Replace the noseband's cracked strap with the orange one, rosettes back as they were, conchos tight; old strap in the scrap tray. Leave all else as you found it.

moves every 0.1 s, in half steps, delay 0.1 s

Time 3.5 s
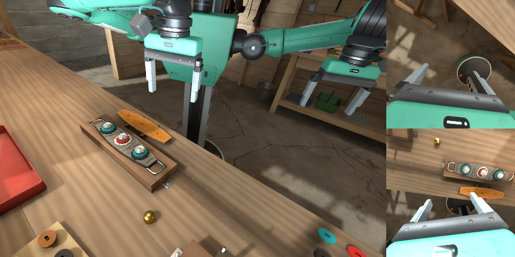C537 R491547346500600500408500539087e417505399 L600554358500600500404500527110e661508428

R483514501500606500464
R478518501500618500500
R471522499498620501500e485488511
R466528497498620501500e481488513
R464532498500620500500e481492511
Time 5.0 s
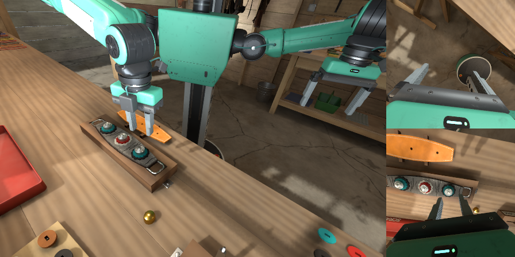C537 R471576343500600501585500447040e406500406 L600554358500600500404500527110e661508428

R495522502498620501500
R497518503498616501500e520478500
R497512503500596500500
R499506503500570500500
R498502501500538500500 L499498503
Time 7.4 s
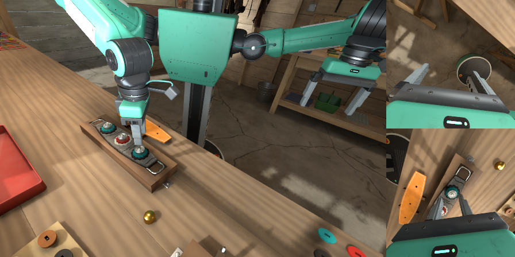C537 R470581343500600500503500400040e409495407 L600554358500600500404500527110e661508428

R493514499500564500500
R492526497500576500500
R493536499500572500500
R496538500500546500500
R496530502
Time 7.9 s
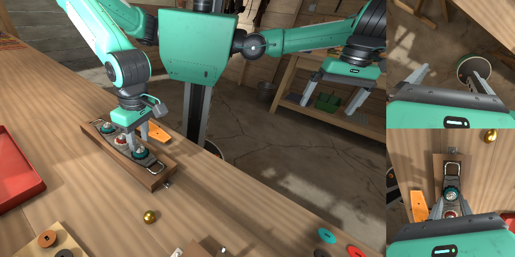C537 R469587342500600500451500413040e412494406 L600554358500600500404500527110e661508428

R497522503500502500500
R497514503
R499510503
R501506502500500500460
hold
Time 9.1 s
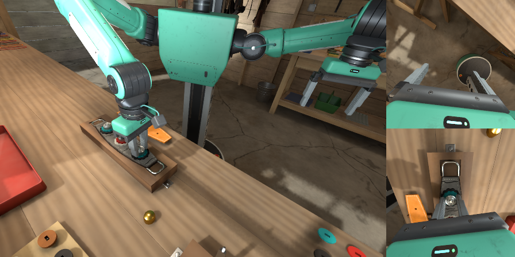C537 R469593342500600500460500408028e412498404 L600554358500600500404500527110e661508428

R499500503499378498500e482532495
R499500503499378498500
R499500503500378500500
R499500503500378500500
R499500503501376497500
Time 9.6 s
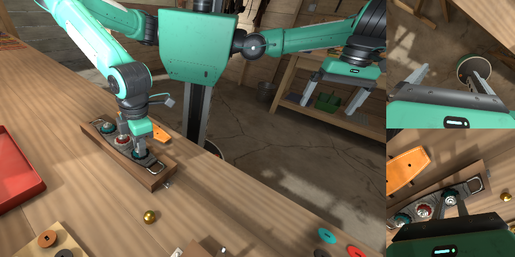C537 R469593342500600500565500424028e407506403 L600554358500600500404500527110e661508428

R499500503501376497500e491528495
R499500503499378498500
R501498502499378498500
R501498502499378498500
R501498502499376498500
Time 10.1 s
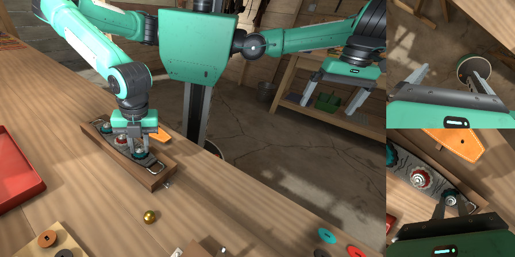C537 R468593342499600500597500525028e403512403 L600554358500600500404500527110e661508428

R501498502499376498500e495520498
R501498502499378498500
R501498502501378497500
R501498502501378497500
R502498504501376497500e497514499
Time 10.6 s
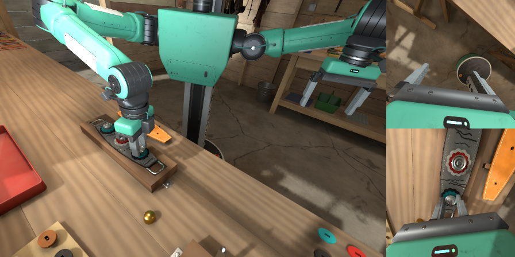C537 R468593342499600500519500598028e401518403 L600554358500600500404500527110e661508428

R502498504500376500500
R502498504500378500500
R502498504499378498500
R502498504501376497500
R502498504502378499500e501514497
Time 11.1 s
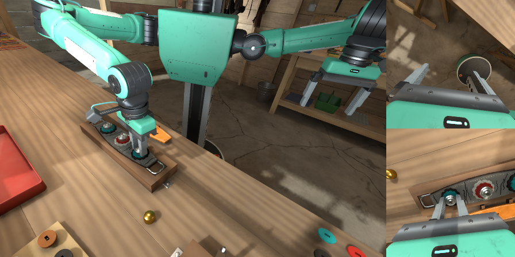C537 R468592342500600499414500550028e399523403 L600554358500600500404500527110e661508428

R502498504500378500500
R502498504500376500500
R502498504500384500510
R502498504502428499507
R499498503502472499500
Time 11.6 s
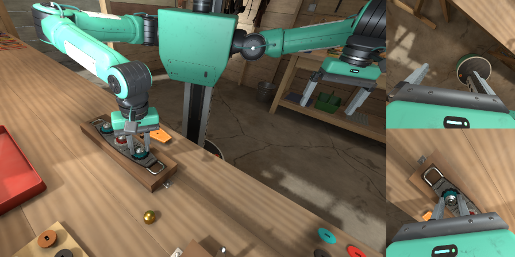C537 R469592342500600500411500455038e399525402 L600554358500600500404500527110e661508428

hold
hold
hold
hold
hold
R499498503498550501500e505490498
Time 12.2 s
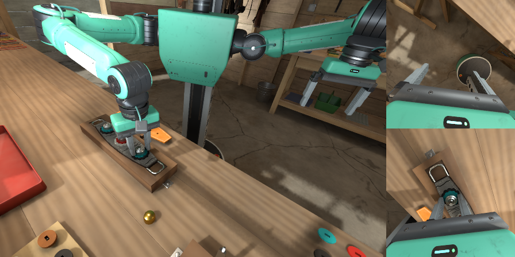C537 R469592342500600501417500444035e399526402 L600554358500600500404500527110e661508428

R499498503498600501500
R499498503500622500500
R497498503500622500500
R498498501500622500500e506484499
R499498503500622500500
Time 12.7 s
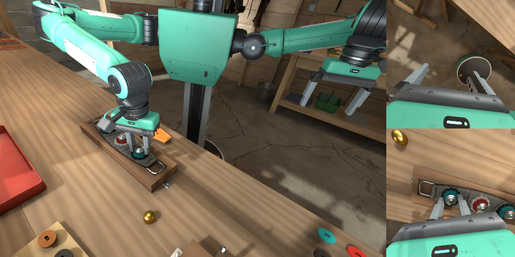C537 R469592342500600500405500531035e399523402 L600554358500600500404500527110e661508428

R499498503500624500500
R499498503500624500500
R499498503500622500500
R499498503500622500500e508484499
R499498503498622501500
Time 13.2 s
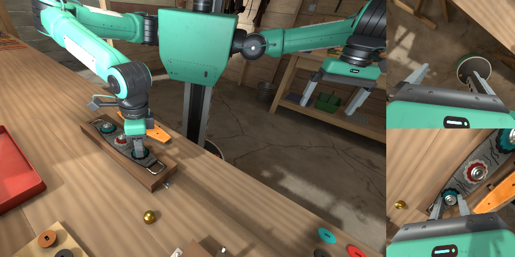C537 R469592342500600500487500599035e400520403 L600554358500600500404500527110e661508428

R499498503498622501500
R499498503500622500500e512484497
R497498503500624500500
R497498503500624500500
R499498503500622500500
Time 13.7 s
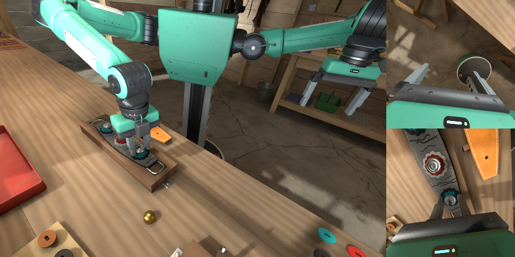C537 R469592342500600500584500554035e402514403 L600554358500600500404500527110e661508428

R499498503500622500500e514478498
R499498503501622502500
R499498503500622500500
R499498503500622500500
R496498502500624500500e520472500
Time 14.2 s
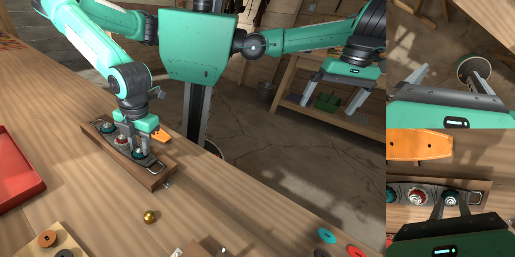C537 R469592342500600500585500448035e405509403 L600555358500600500404500527110e661508428

R498498501501622502500
R499498503501622502500
R499498503498622501500
R499498503498624501500
R499498503500614500466
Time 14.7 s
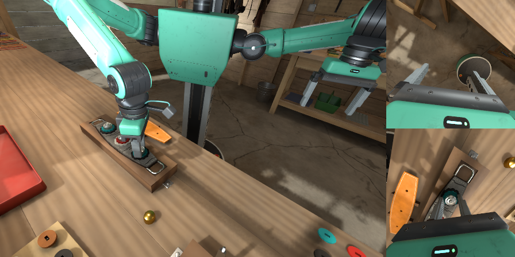C537 R469592342500600500478500402035e410499404 L600554358500600500404500527110e661508428

R499498503500572500500
R499498503500528500500
hold
hold
hold
R499498503500450500500
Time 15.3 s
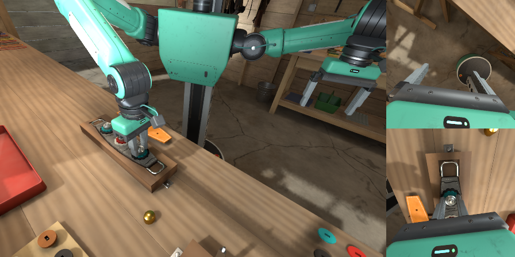C537 R469592342500600500448500414027e412497404 L600554358500600500404500527110e661508428

R499498503500400500500
R499498503500378500500
R499498503501376497500
R499496503501376497500
R499496503500378500500e489526496
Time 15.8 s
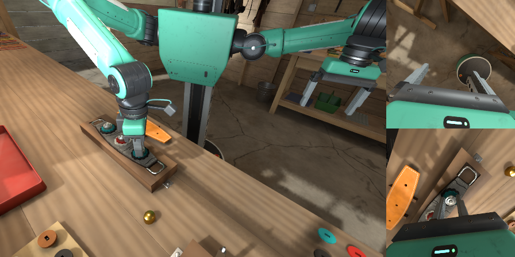C537 R469592342500600500526500403027e408503403 L600554358500600500404500527110e661508428

R499496503500378500500
R499496503499378498500
R499496503499378498500
R499496503499378498500e494522496
R501496502499376498500
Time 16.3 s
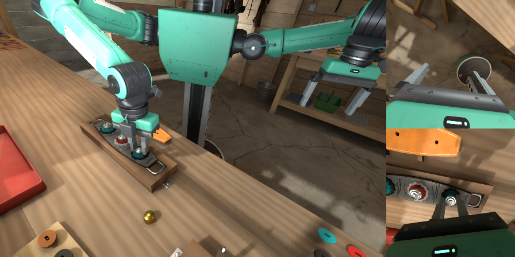C537 R469592342500600500600500492027e404511403 L600554358500600500404500527110e661508428

R501496502499376498500
R501496502499378498500
R501496502499378498500
R501496502501378497500e497518497
R501496502501378497500
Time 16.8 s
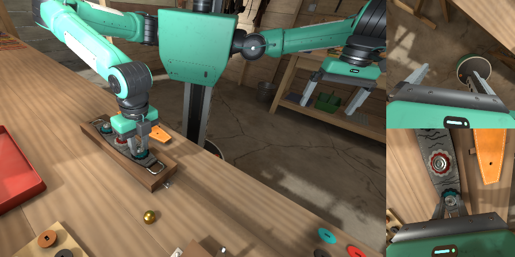C537 R468592342499600500559501580027e402516403 L599554358500600500404500527110e661508428

R501496502501378497500
R502496504499376498500
R502496504499376498500
R502496504500378500500e501512497
R502496504500378500500
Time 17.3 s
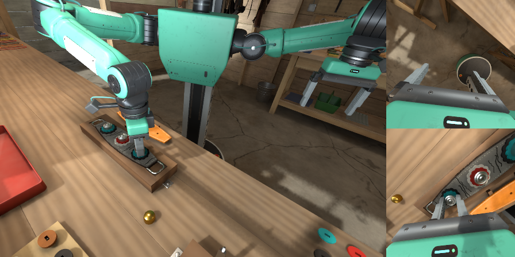C537 R468592342500600500453500589027e400521403 L599555358500600500404500527110e661508428

R502496504500376500500
R502496504502376499500
R502496504502376499500e503512497
R502496504500378500500
R502496504499386498510
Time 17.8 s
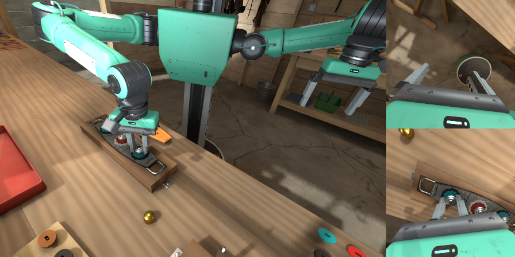C537 R468592342500600500400500496027e399524402 L599554358500600500404500527110e661508428

R502496504499426498508
hold
R497500503500496500500
hold
hold
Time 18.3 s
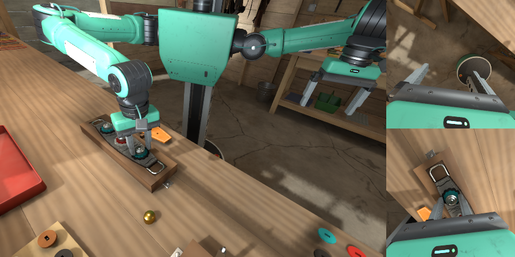C537 R469592342500600500417500444037e399526403 L600554358500600500404500527110e661508428

hold
hold
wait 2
R499498503500550500500
R499498503500600500500e509488496
R501498502500620500500
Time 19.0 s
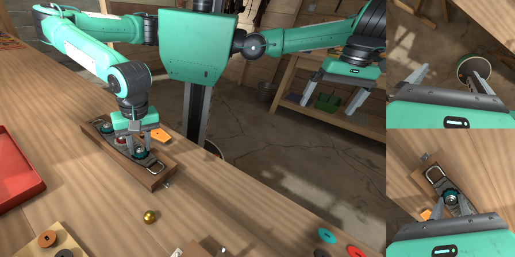C537 R469592342500600500406500466035e399525403 L600554358500600500404500527110e661508428

R499498503500622500500
R498498501500622500500
R496498502500622500500e506484499
R499498503500622500500
R499498503500624500500
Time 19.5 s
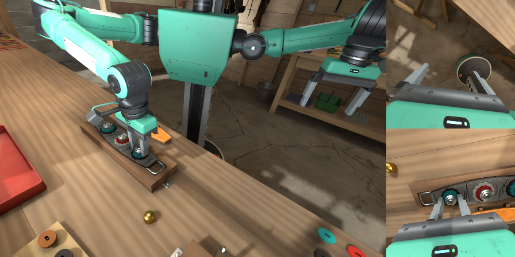C537 R469592342500600500437500577035e400521403 L600554358500600500404500527110e661508428

R499498503500622500500
R499498503500622500500
R499498503500622500500e510482498
R499498503500622500500
R499498503500624500500
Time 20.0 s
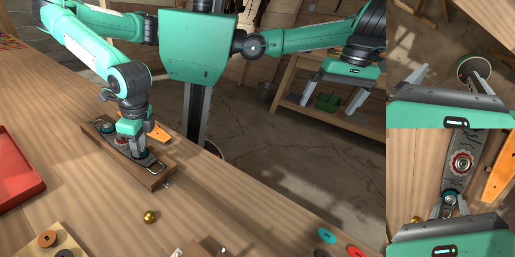C537 R469592342500600500532500595035e401518403 L600554358500600500404500527110e661508428

R499498503500622500500
R499498503500622500500e513478499
R497498503501622502500
R499498503501624502500
R499498503498622501500
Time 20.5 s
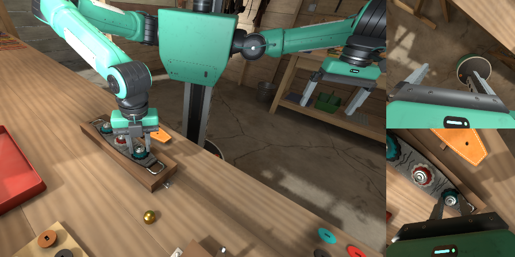C537 R469592342500600501599500512035e403512403 L600554358500600500404500527110e661508428

R499498503498622501500
R497498503500622500500
R498498501500622500500e519476498
R499498503500624500500
R499498503501624502500
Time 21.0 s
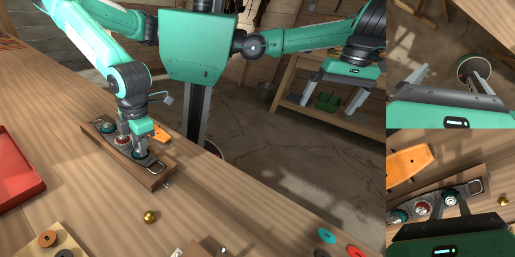C537 R469592342500600500544500410035e407505404 L600554358500600500404500527110e661508428

R499498503501622502500
R498498501500622500500
R497498503500614500465e525470502
R497498503500572500500
R499496503500528500500
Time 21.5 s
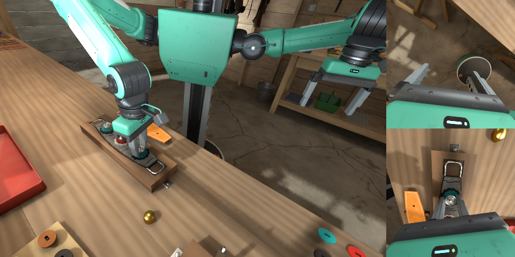C537 R469592342500600500451500413028e412497404 L600554358500600500404500527110e661508428

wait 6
R499494503
hold
hold
R499494503500450500500
R499494503500400500500
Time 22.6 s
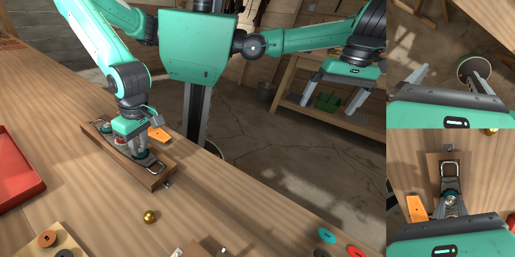C537 R469592342500600500449500414028e412497404 L600554358500600500404500527110e661508428

R499494503499380498500
R502494504499378498500
R502494504499376498500
R502494504499378498500
R502494504499378498500
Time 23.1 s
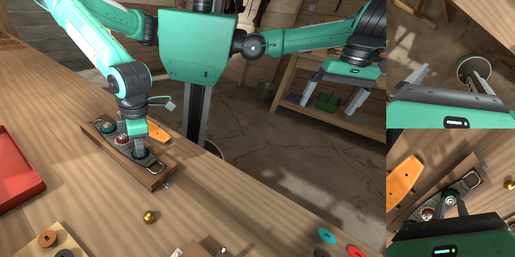C537 R469592342500600500547500412028e407505403 L599554358500600500404500527110e661508428

R500494504499376498500e493524494
R500494504499376498500
R500494504500378500500
R500494504502378499500
R502494504502378499500
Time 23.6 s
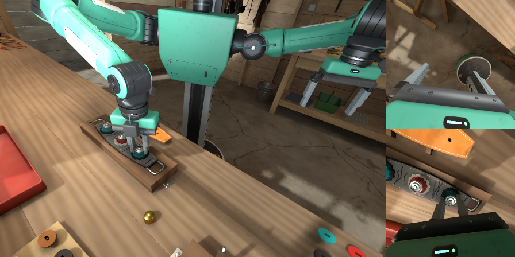C537 R469592342499600500600501504028e403511403 L600555358500600500404500527110e661508428

R502494504499378498500e497518497
R502494504499378498500
R500494504501376497500
R500494504502376499500
R500494504502378499500
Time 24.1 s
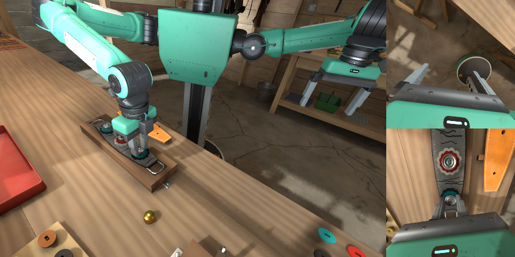C537 R469592342499600500540501592027e401517403 L600555358500600500404500527110e661508428

R501494502501378497500e497514499
R501494502501378497500
R501494502500376500500
R501494502500376500500
R501494502500378500500
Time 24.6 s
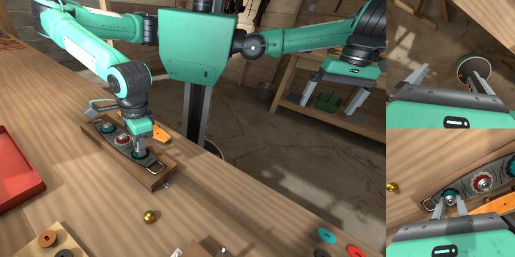C537 R468592342500600500435500576027e400521403 L599554358500600500404500527110e661508428

R502494504499378498500e501510497
R502494504499378498500
R502494504500376500500
R502494504500384500510
R502494504500426500508
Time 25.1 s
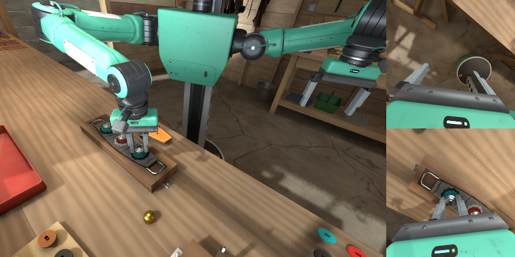C537 R468592342500600500407500464027e399525403 L599555358500600500404500527110e661508428

hold
R499500503500496500500
hold
R496500502
hold
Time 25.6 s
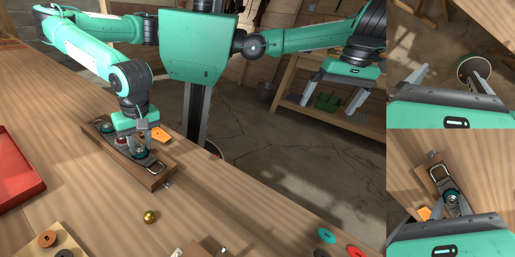C537 R469592342500600500417500444035e399526402 L600555358500600500404500527110e661508428

hold
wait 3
R499500503
hold
hold
hold
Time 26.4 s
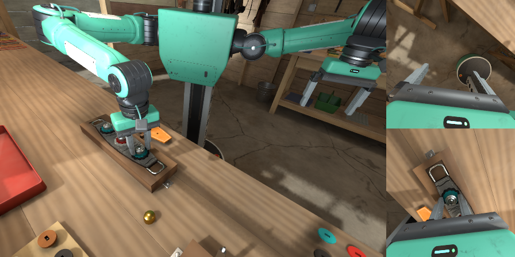C537 R469592342500600500417500445035e399526402 L600554358500600500404500527110e661508428

R498498501500550500500e505494498
R498498501500600500500
R499498503500622500500
R497498503500622500500e503486501
R497498503500622500500
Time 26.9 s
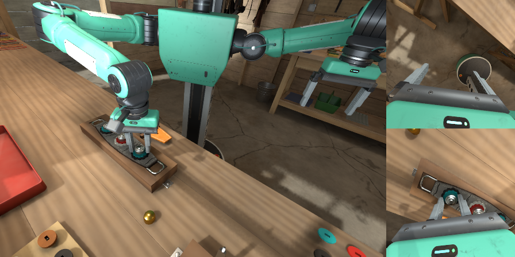C537 R469592342500600500401500510035e399524402 L600555358500600500404500527110e661508428

R499496503500622500500
R499498503500622500500
R499498503500624500500
R499498503498624501500e508484499
R499498503498622501500
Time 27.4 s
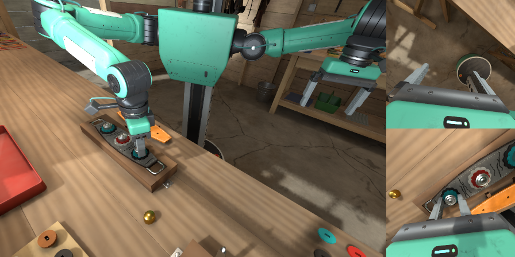C537 R469592342500600500466500594035e400521403 L600554358500600500404500527110e661508428

R499498503500622500500
R499500503500622500500e510484498
R498498501500622500500
R499496503500622500500
R499498503500624500500
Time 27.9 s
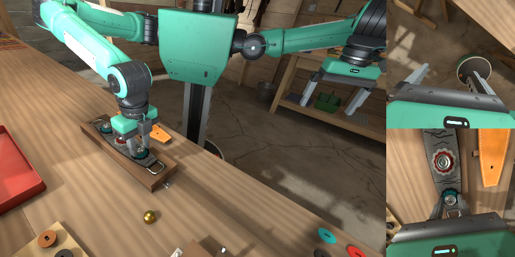C537 R469592342500600500570500572035e402516403 L600554358500600500404500527110e661508428

R499498503500616500465
R497498503498572501500e510486498
R500498504500526500500
R500498504500504500500
hold
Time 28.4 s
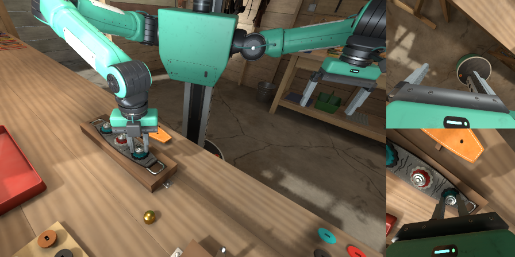C537 R469592342500600500599500513028e403512403 L600555358500600500404500527110e661508428

hold
R499498503500450500500
R499498503500400500500
R499498503500378500500
R499498503500376500500e498518496
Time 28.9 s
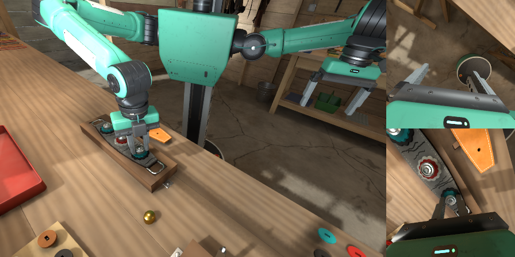C537 R469592342500600500583500556028e402514403 L600554358500600500404500527110e661508428

R499498503500376500500
R499498503500378500500
R499498503499378498500
R499498503499378498500
R499498503500376500500e499514498
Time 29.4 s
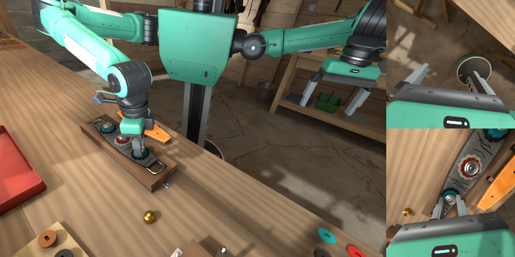C537 R469592342500600500485500599028e400519403 L600555358500600500404500527110e661508428

R499498503500376500500
R499498503500378500500
R501498502500378500500
R501496502500376500500e503510497
R499496503500378500500
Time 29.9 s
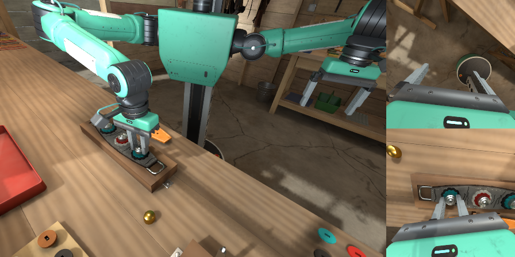C537 R469592342500600500404500529028e399523403 L599554358500600500404500527110e661508428

R499494503499378498500
R499494503499386498500
R499496503500426500500
hold
hold
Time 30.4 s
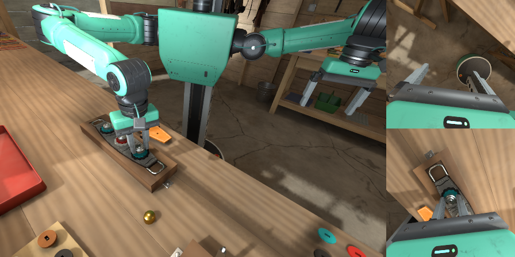C537 R469591342500600500417500445028e398526403 L600554358500600500404500527110e661508428

hold
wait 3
R499488503
R502478504500502500500
R514474507500518500500
R531480515500540500500e522482490
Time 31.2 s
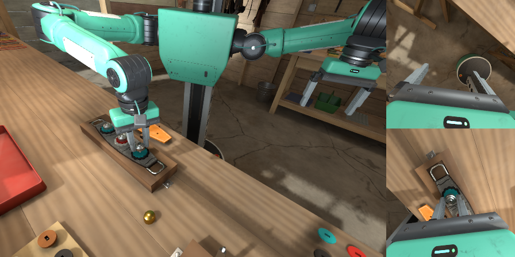C537 R469588342500600500415500447028e399524403 L600554358500600500404500527110e661508428

R557486525500566500500e535478485
R578494533500586500500
R589514539500594500500
R586538537500596500500
R560558528499596498500
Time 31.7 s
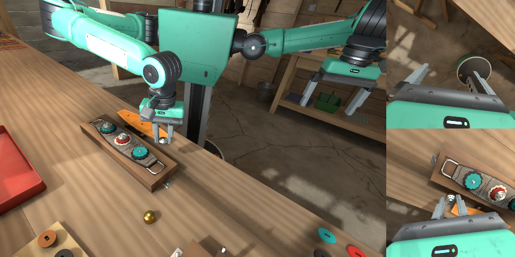C537 R487589350499600500401499513028e408520399 L600554358500600500404500527110e661508428

R531566517499594498500e528524485
R513558510499578498500e518522490
R504540505500556500500e513514494
R502524504500530500500e507510497
R499514503e503514497
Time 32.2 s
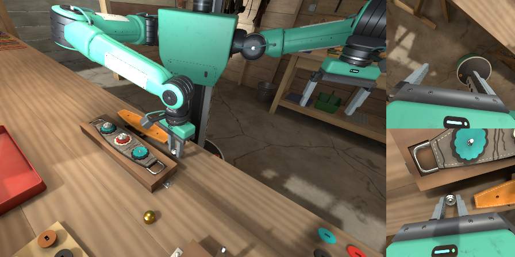C537 R494604352500600500432500573028e415525395 L600555358500600500404500527110e661508428

R496508502e501512497
R496506502e502506499
hold
hold
hold
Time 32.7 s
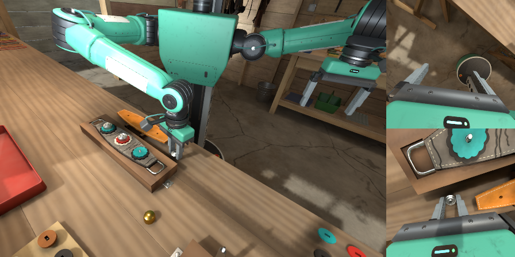C537 R494605352500600500432500573028e415526395 L600554358500600500404500527110e661508428

hold
R499498503500500500512
hold
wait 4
R499494503
R499488503
